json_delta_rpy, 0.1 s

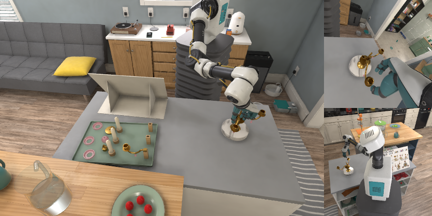R 427 -543 195, -5 -5 -100, 42 90 -6, 43, tips 15 18 124, 24 76 126, 6 75 125, -10 40 66, -22 39 60. Base. Camera 512 -1199 798, -46 58 -68, 80 60 -3

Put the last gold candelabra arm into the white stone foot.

{}
